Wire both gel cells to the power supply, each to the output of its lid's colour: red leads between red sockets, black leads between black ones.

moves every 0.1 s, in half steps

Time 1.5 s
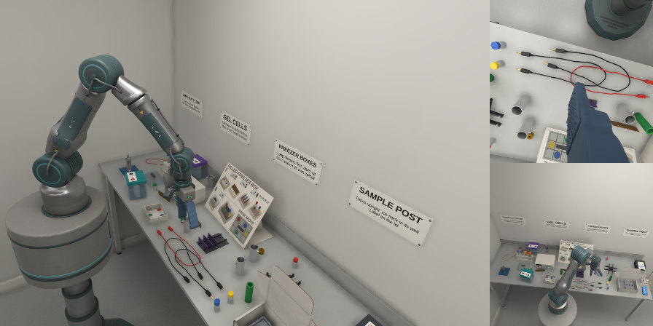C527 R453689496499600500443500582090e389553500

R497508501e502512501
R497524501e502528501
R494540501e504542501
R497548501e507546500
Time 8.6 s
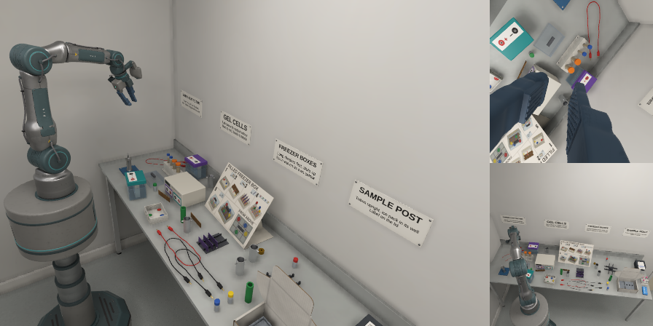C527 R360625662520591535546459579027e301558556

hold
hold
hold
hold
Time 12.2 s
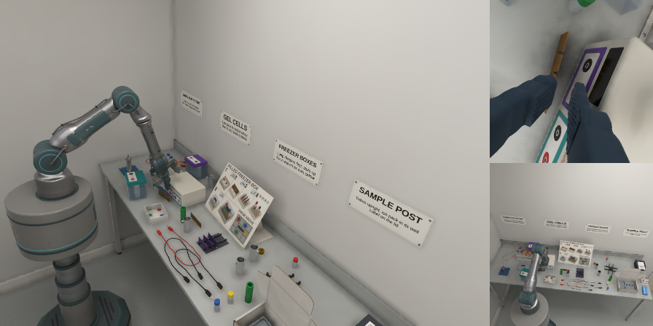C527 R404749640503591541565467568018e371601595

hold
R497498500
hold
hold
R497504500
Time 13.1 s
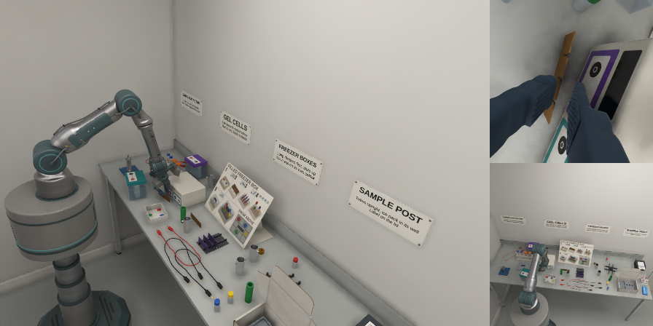C527 R403754641503591541565467568018e373606598

R494534502
R496528501
R499522498
R499514498499500498500
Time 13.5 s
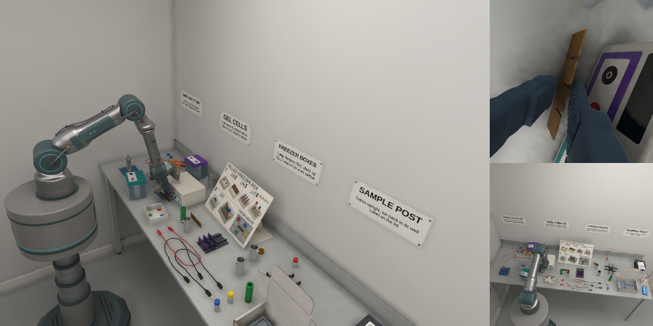C527 R403762641503591541565467568018e376612600

R498510497499500498482
R496504498500500500500
R495500497
hold
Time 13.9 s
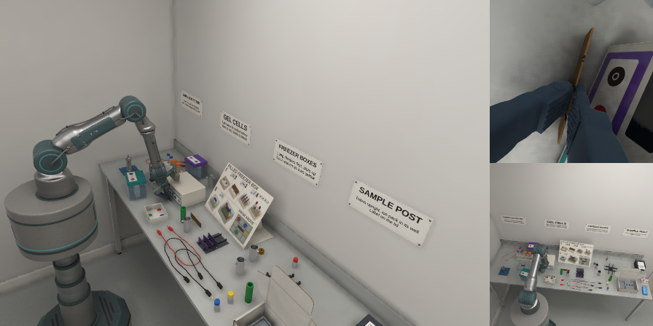C527 R402764641503591541565468568001e376613600

hold
R499492498
R499486498
R495472497
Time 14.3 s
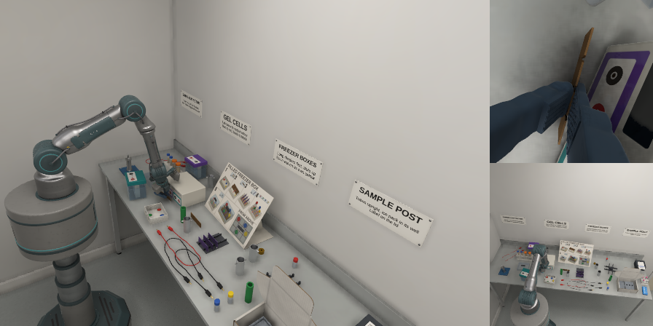C527 R403763641503591541565467568001e376612600

R493458495
R491442492
R488432489
R487428490
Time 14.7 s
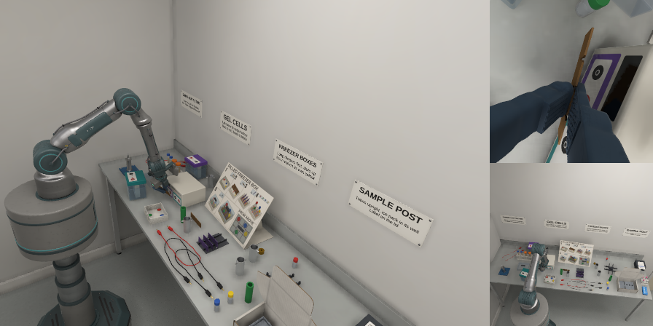C527 R402753640503591541565467568001e371602596

R487434490
R492460493
R496486498
hold
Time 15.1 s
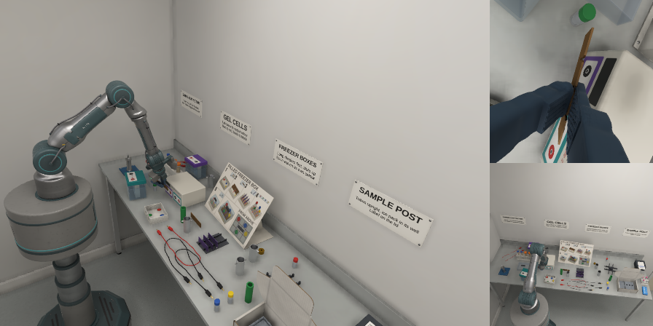C527 R400742638503591540565467568001e366595593

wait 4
R497498500
hold
hold
R497498500
hold
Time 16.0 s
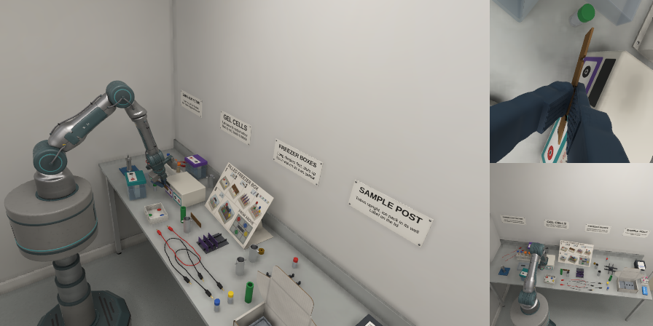C527 R400742639503591540565468568001e366595594

R496492501
R492484503501504502500
R486468508502508506500
R479450512503512507500
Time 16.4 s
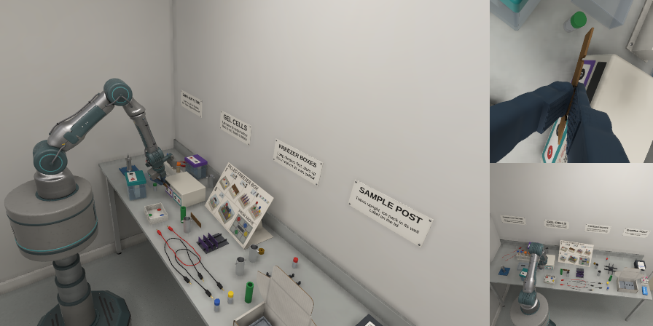C527 R398738640502591541569469565001e364592593

R470436517503514510500
R459430523504516513500
R448438530501514516500
R437454533499510516500
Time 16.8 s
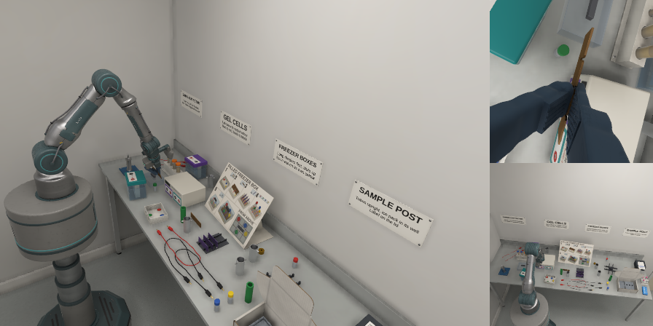C527 R391726645500591543577473557001e354583591

R427470541495506517500
R415486545490502518500
R411494548487498515500
R407496548487496513500
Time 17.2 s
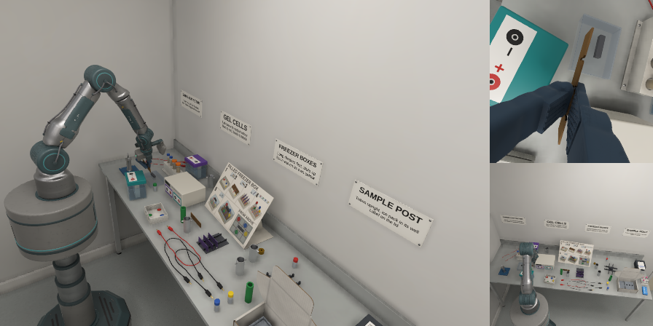C527 R372722656489593535581488558001e345580597

R404496549487492510500
R403496548487490507500
R404498549486488504500
R407496550487488500500
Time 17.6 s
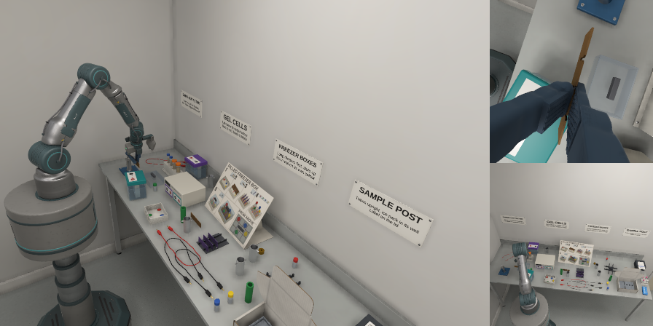C527 R351722667483596523576497565001e335580606

R409500548489488498500
R413504546494488497500
R421520541497488497500
R433538535500492500500
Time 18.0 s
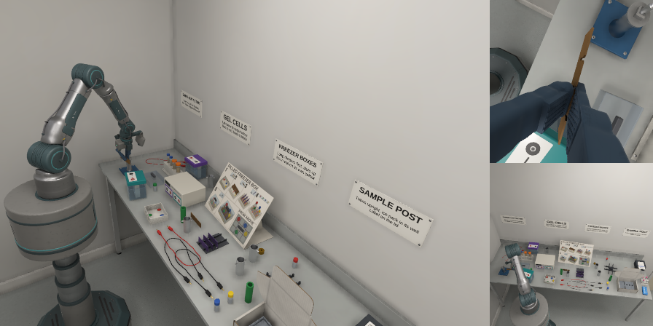C527 R336724676484597517571499571001e324582614

R449560525500494500500
R467574515
R480578508503500500500
R489574502
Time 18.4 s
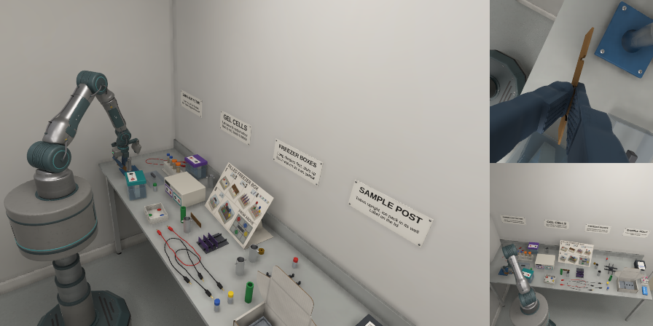C527 R327741681484597517569499573001e323593626

R494568500
R499562499
R500558497
R502552496
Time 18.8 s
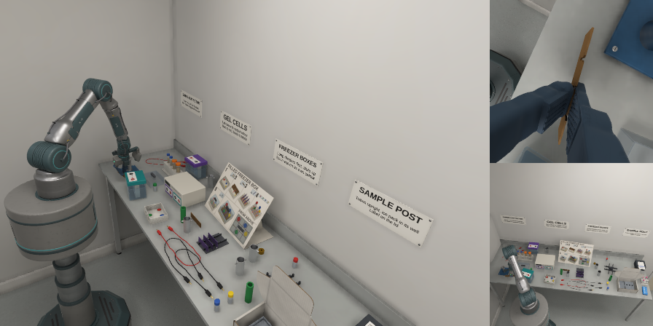C527 R326755681484597517569499573001e325603633

R500544497
R500534497
R499524496
R499516496
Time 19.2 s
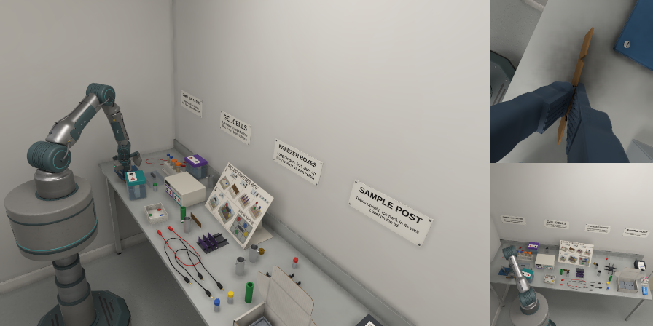C527 R327763681484597517569499572001e326610637

R500510497
R500506497
R500504497
hold
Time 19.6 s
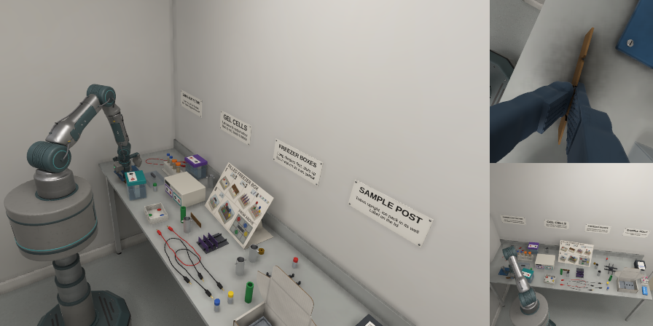C527 R327764681484597517569498572001e326611638

R499504496500500500500
hold
hold
R499502496
R499500496500500500507
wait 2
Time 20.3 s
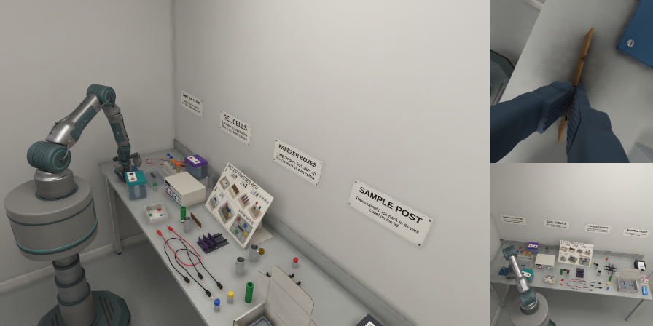C527 R327764681484597517569498573001e326611638

hold
hold
hold
R500500497500500500510
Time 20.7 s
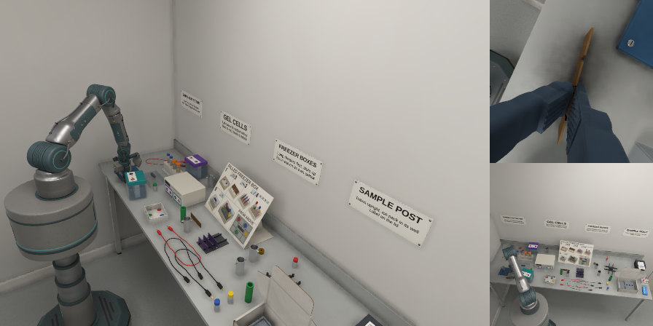C527 R327764681484597517569498573001e326611638

hold
hold
hold
hold
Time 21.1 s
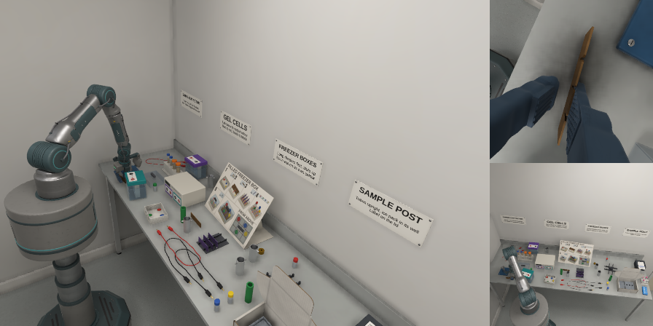C527 R327764681484597517569498573016e326612638

R497496497500500500493
hold
hold
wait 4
R500498497
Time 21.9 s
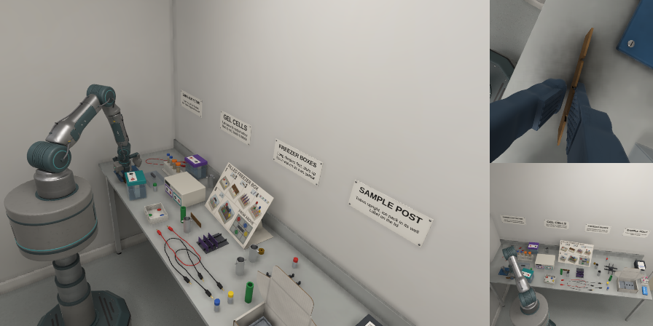C527 R327764681484597517569499573008e326611638

hold
R501498499
hold
hold
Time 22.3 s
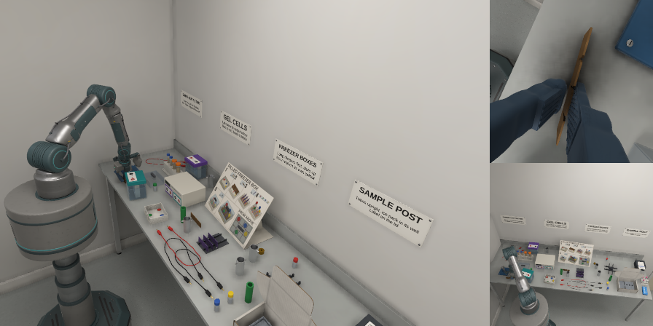C527 R327764681484597517569499573008e326612638

hold
hold
R499498496
R500498494
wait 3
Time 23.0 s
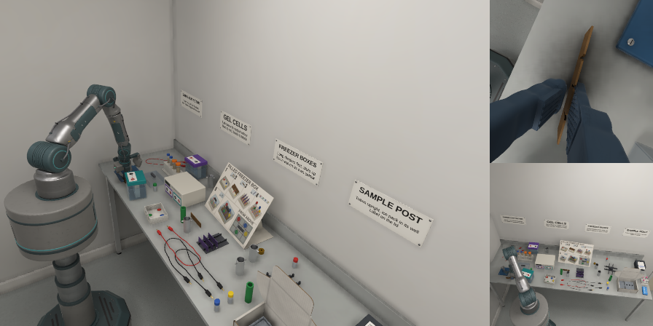C527 R327764681484597517569499573008e326612638

R500498497500500500508
R503496500500500500516
R504494502
R506488503501500501518
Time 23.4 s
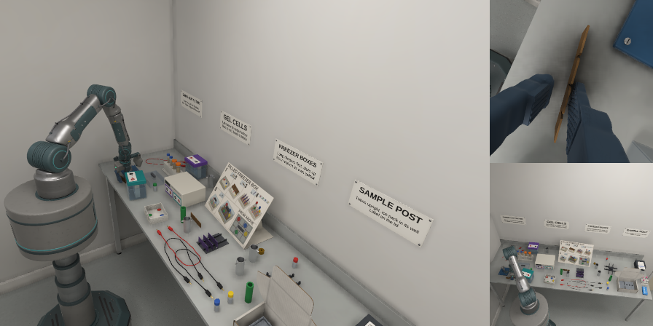C527 R328764681484597517569499573026e327612638

R504476502
R506462500
R504442499
R501430499
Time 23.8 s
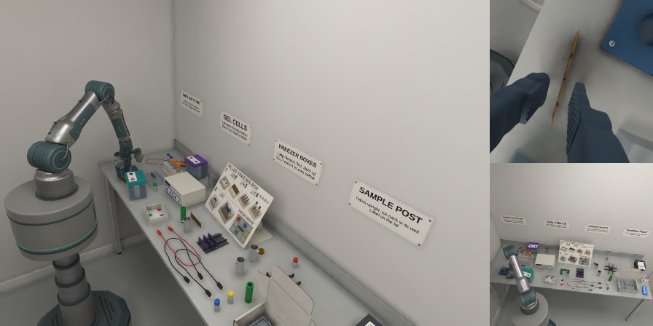C527 R329757682484597517569499573026e327606635

R500438500
R500454500
R501448501501498501500
R503426503503496503500
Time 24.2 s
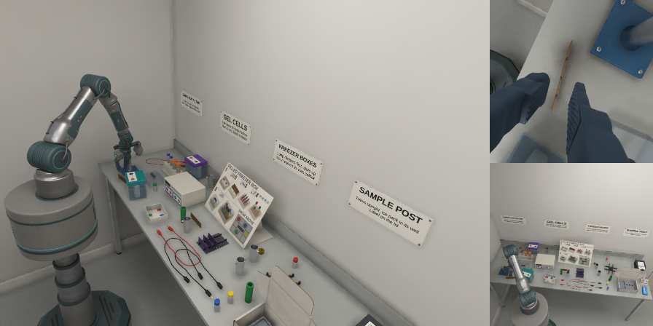C527 R329743683483597518568499573026e325597629

R503404503504492502500
R504394502506490500500
R513400499505488496500
R530414498502486490500
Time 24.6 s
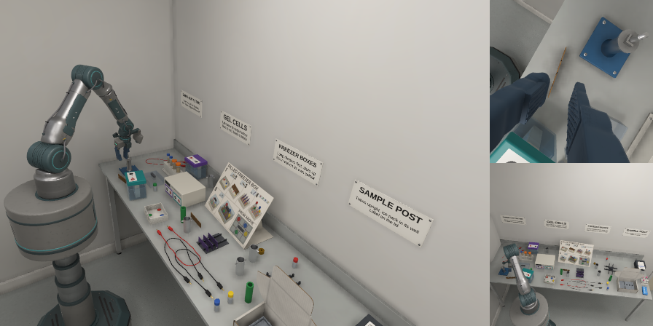C527 R332722684483597520562495578026e322585618

R553438499500486484500
R575460497499488481500
R594482496498492477500
R609494495498492475500
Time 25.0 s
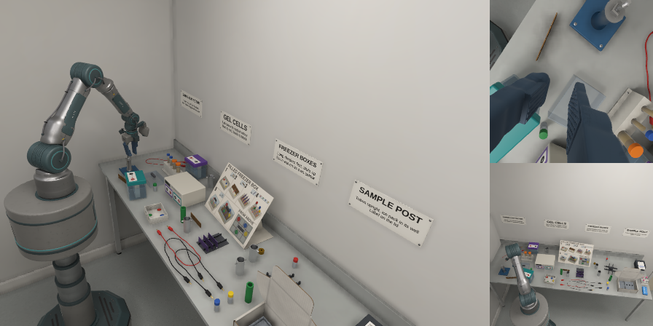C527 R346715684494598518555488583026e324581612

R614498494497492473500
R615500493495492473500
R614500494496492472500
R614500496496492472500
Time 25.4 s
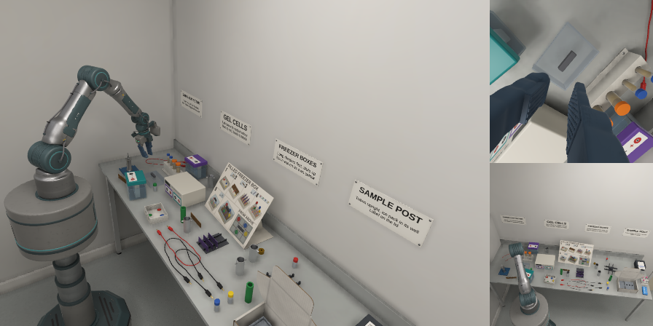C527 R374715683513598515545480587026e331584613

R615500495496492471500
R614500495494492471500
R615500494495490473500
R615502495496490473500
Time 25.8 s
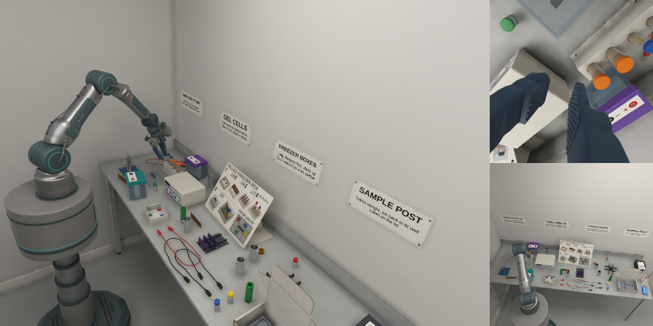C527 R395715682529595513536477590026e338589614

R615502496496492471500
R614502496494492472500
R613502495494490472500
R612502495496490474500
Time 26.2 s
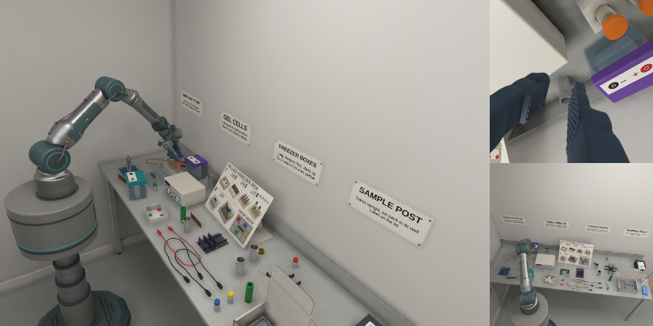C527 R423716682547587512523474594026e347596616

R602502497497492475500
R585500498497494480500
R559500498499494485500
R535500496499496490500
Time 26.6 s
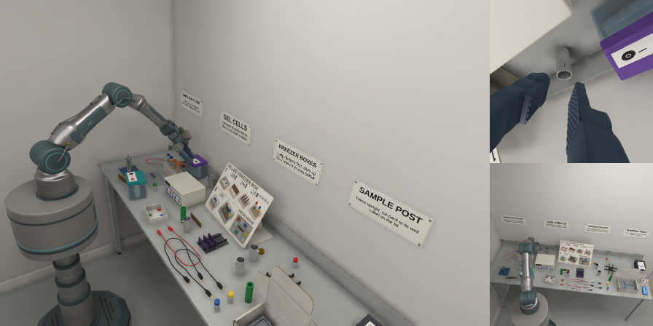C527 R440717682557581513516474595026e354603617

R516498497
hold
hold
hold
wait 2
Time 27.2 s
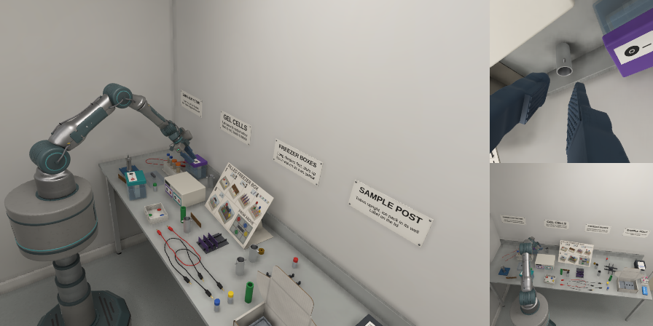C527 R441717682558580512515474595026e354604618

B501506500
B502517500
B504530500
B506541500
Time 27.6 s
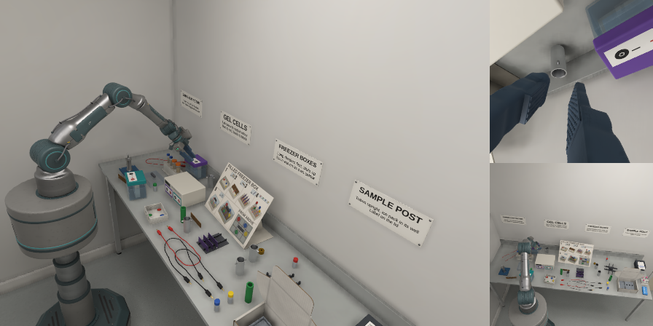C527 R438717687558580513515474595026e351604623

B507550500
B508557500
B509561500
B509564500
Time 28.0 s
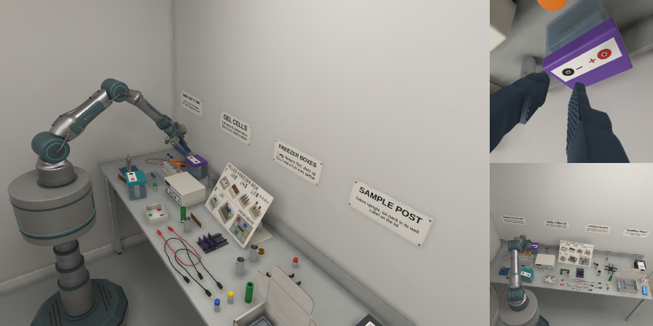C527 R427717709558580512515474595026e341604645

B509565500
B509562500
B508557500
B507550500
